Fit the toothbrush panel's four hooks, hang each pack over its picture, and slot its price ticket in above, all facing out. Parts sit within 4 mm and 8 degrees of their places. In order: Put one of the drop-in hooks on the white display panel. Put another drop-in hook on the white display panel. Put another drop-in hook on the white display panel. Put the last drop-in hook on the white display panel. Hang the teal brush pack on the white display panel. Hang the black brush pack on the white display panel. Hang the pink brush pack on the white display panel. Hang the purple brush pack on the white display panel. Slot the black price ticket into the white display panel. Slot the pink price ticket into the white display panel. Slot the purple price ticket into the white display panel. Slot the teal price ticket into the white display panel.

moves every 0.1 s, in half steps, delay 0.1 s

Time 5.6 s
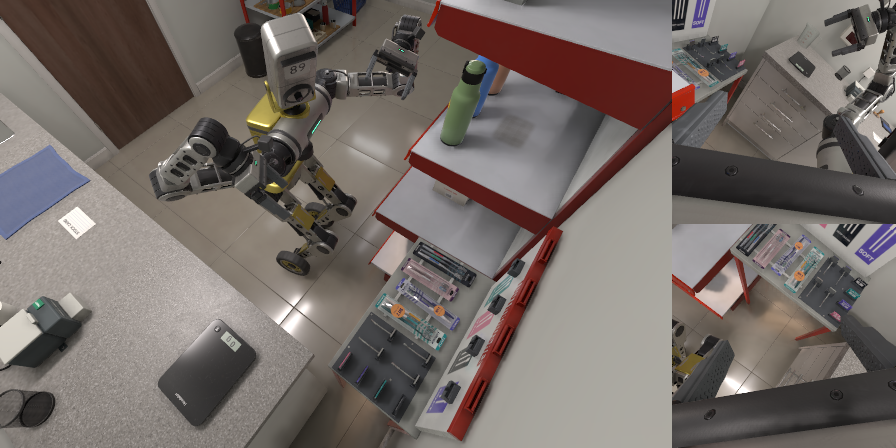C559 R464657362557581486517472405110e384664383 L529654455463530412411463526110e555704530

hold
L496510501501500504500
L491524501501498509500
L485546501501498517500
L479566499501496523500
L475582500501496530500
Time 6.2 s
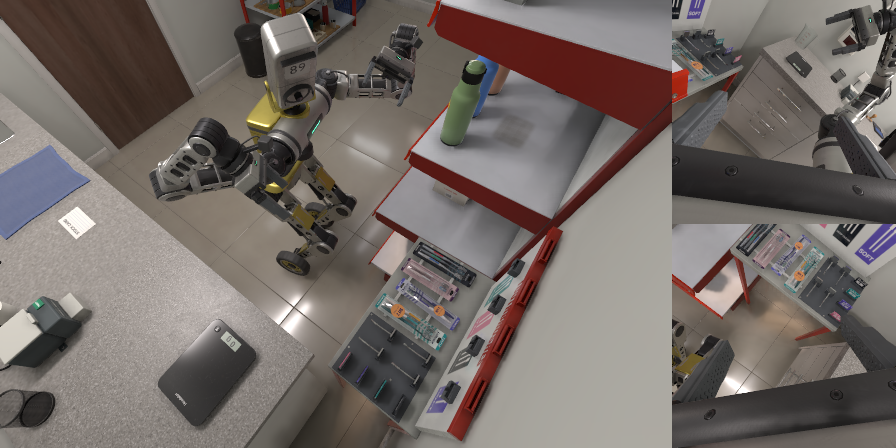C559 R464657362557581486517472405110e384664383 L526663455461526412415453524110e554714534

L470592501501496534500
L470596503501496536500
L470596501503496535500e440600541
L468596500503496535500e428596540
L468596500503496535500e418590545
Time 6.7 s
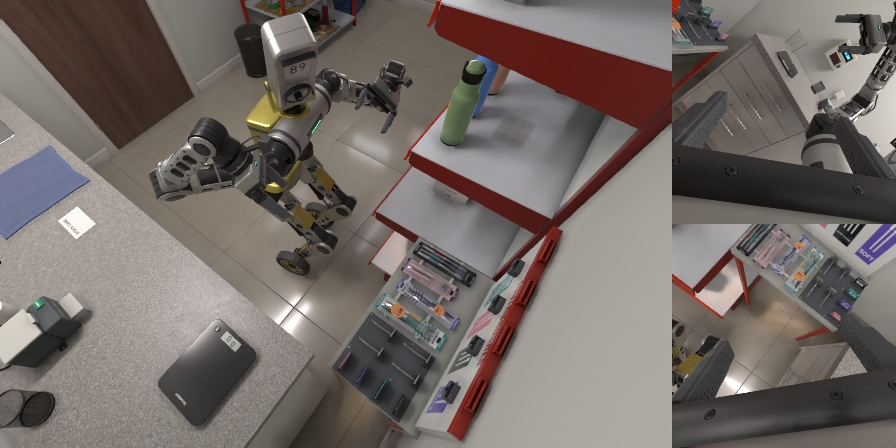C559 R464657362557581486517472405110e384664383 L518688456458514410433428520110e539740546

L470598501503494535500
L470598501503494535500
L470598501501496536500
L470596501501496536500
L470596501503496535500
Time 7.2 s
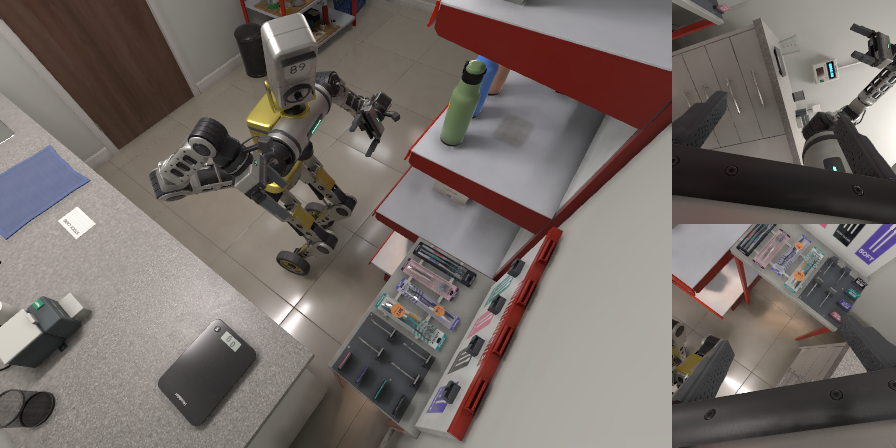C559 R464657362557581486517472405110e384664383 L510713456460501408460410516110e511758558

L470598501503496535500
L472600501503494535500e381516524
L470598501503494537500
L472592501503496535500
L475584500503496530500
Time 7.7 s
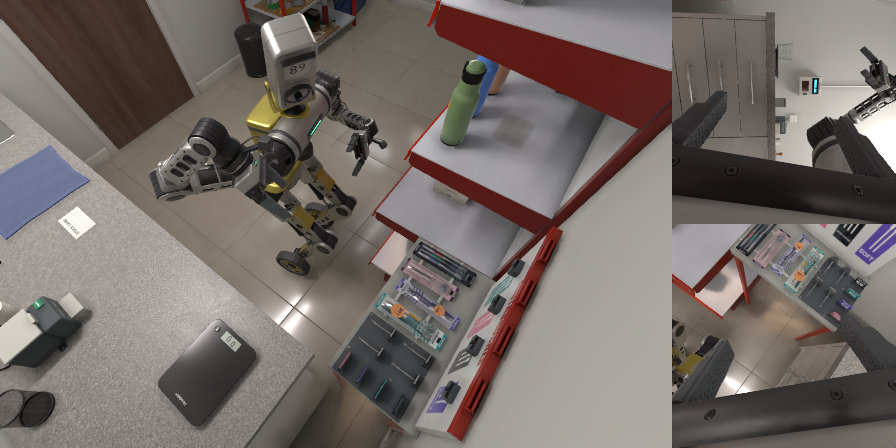C559 R464657362557581486517472405110e384664383 L503739456465491407490401513110e481761565

L481568500503498524500
L485550499503498518500
L492530499501498509500
L496512501501500504500
hold
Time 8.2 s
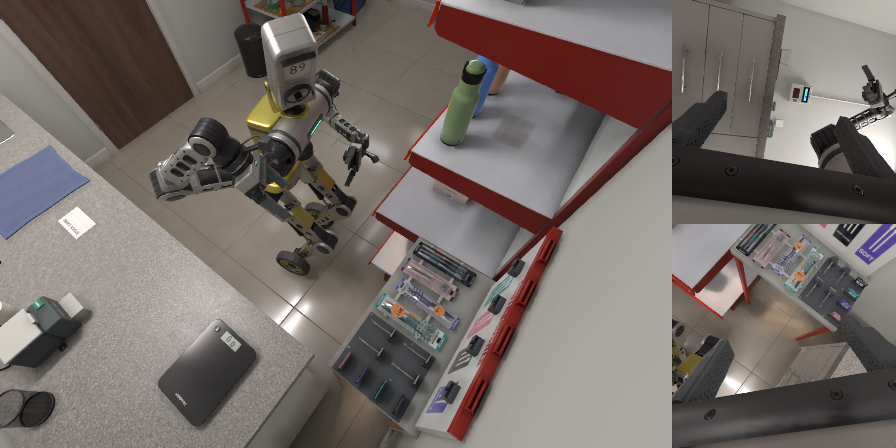C559 R464657362557581486517472405110e384664383 L499750456469487406504401512110e472760565

hold
L502498501
R500492500e500492500 L502492501e499492497
R500480500e500480500 L500480500e497480497
R500466500e500466500 L498466499e498466499
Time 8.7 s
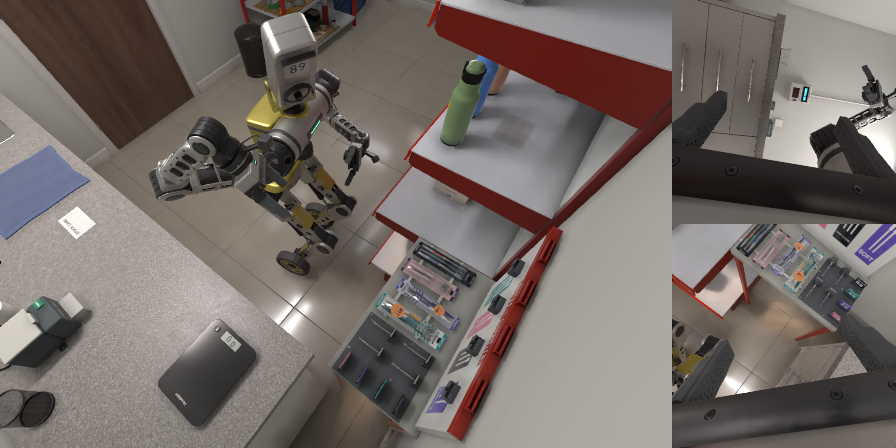C559 R464655362557581486517472405110e384662383 L499748456468487406504401512110e472758564

R500456500e502458501 L500456500e500460500
R500446500e503450503 L500446500e504456501
R500448500e503450503 L500448500e504456501
R500456500e500456500 L500456500e502456501
R500460500e498460499 L500460500e500458500
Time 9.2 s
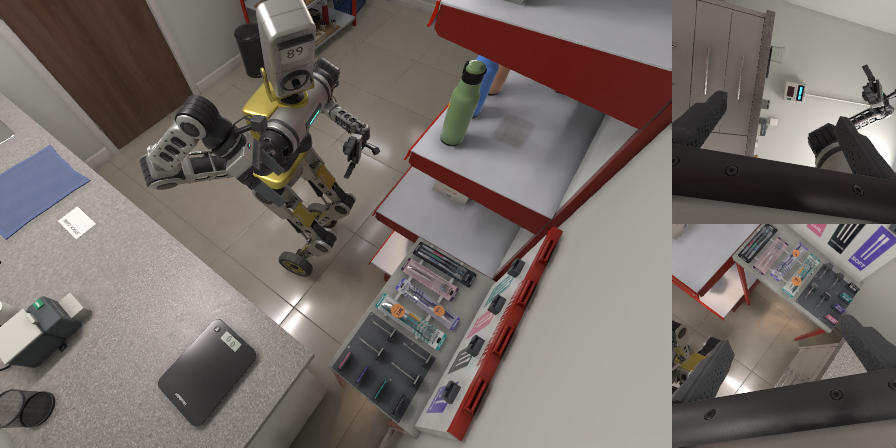C559 R464642362557581486517472405110e385649383 L499735456468487406504401512110e472747565

R500460500e500460500 L500458500e500458500
R500458500e500458500 L500458500e500458500
R500458500e500458500 L500460500e498458499
R500460500e500460500 L500462500e498458499
R500460500e500460500 L500460500e500458500
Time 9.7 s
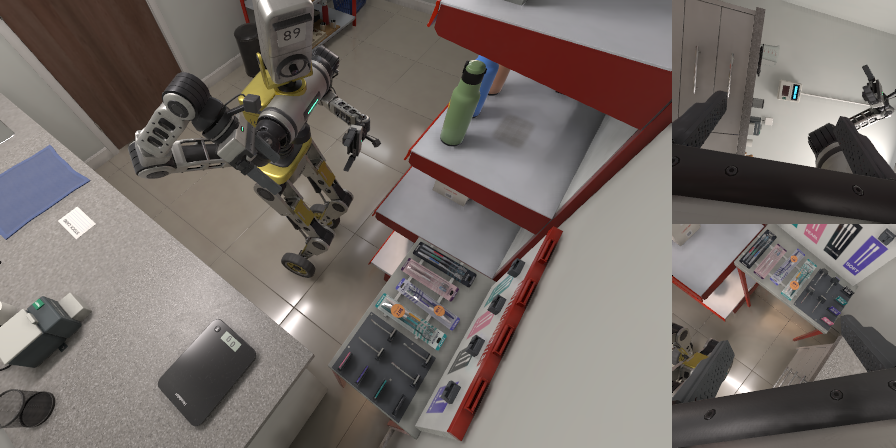C559 R464631362557581486517472405110e384638383 L499724456468487406504401512110e472736565

R500458500e500458500 L500456500e500458500
R500460500e500458500 L500458500e500458500
R500462500e499460497 L500462500e498458499
R500468500e497466497 L500468500e497458497
R500480500e497476497 L500480500e497470497
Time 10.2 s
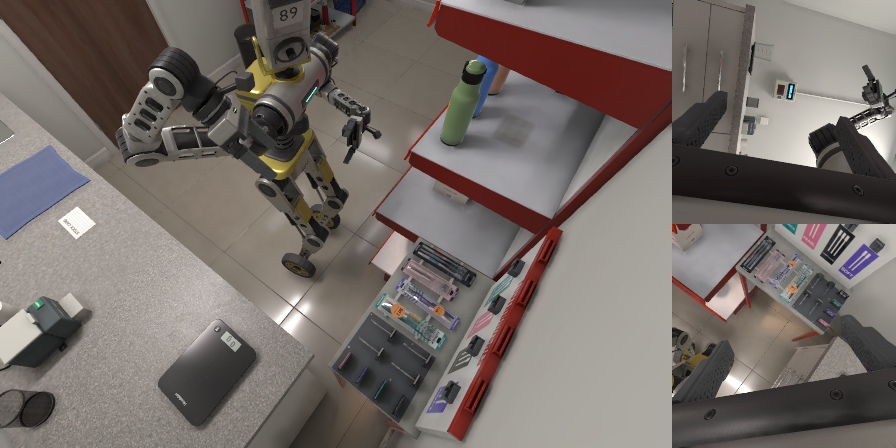C559 R464621362557581486517472405110e384628383 L499714456468487406504401512110e472724565

R500492500 L500492500
hold
hold
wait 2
B500500498
B500500492
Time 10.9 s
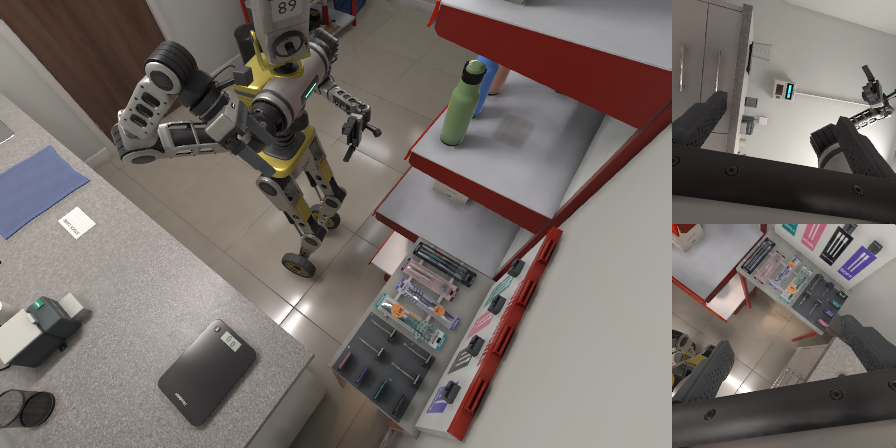C559 R464620362557581486517472405110e384627383 L499713456468487406504401512110e472723564

B500500484
B500500476
B500500468
R498500499 B500500461
B500500454
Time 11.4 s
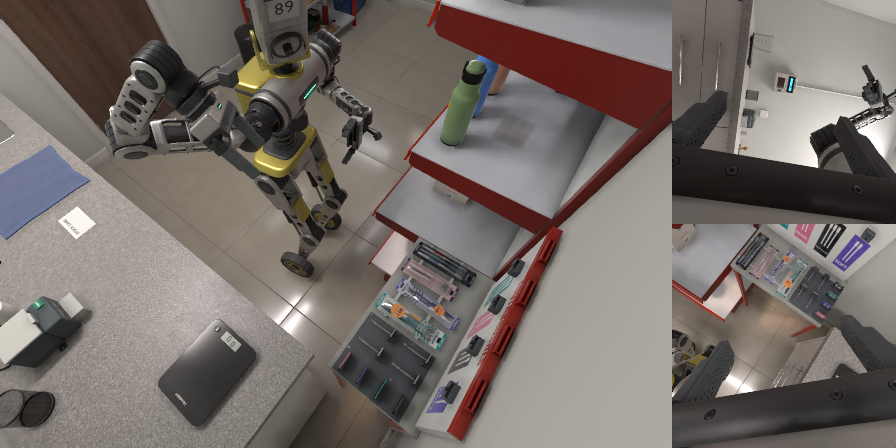C559 R454620361555581481509472404110e375627390 L497713452461487409505401512110e480723562

B500500448
B500500442
L501500498 B500500437
B500500432
B500500427
